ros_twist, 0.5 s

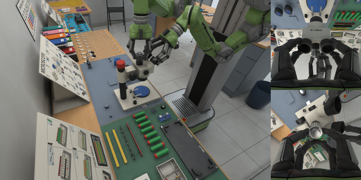R 629 110 270, 3 4 -100, -90 44 -1, 29, tips 18 -23 146, 18 23 146, -18 5 145, -18 -5 145. L 555 95 246, 76 -1 -65, 2 100 1, 75, tips 20 45 146, 18 -45 146, -18 -44 146, -18 45 146. Base. Camera 892 616 614, -31 -65 -70, -90 43 0

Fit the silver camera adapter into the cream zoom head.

right_twist: {linear: {x: 0.017, y: -0.031, z: -0.003}, angular: {x: -0.01, y: 0.01, z: -2.17}}
right_gripper: {position: 0.014}
right_thumb: {thumb_x: 0.000, thumb_y: 0.000, thumb_z: 0.000}
right_index: {index_x: 0.000, index_y: 0.000, index_z: 0.000}
right_middle: {middle_x: 0.000, middle_y: 0.000, middle_z: 0.000}
right_ring: {ring_x: 0.000, ring_y: 0.000, ring_z: 0.000}
left_twist: {linear: {x: 0.000, y: 0.000, z: 0.000}, angular: {x: 0.00, y: 0.00, z: 0.00}}
left_gripper: {position: 0.060}
left_thumb: {thumb_x: 0.000, thumb_y: 0.000, thumb_z: 0.000}
left_index: {index_x: 0.002, index_y: 0.000, index_z: 0.000}
left_middle: {middle_x: 0.002, middle_y: 0.000, middle_z: 0.000}
left_ring: {ring_x: 0.002, ring_y: 0.000, ring_z: 0.001}
cmd_vel: {linear: {x: 0.000, y: 0.000}, angular: {z: 0.000}}
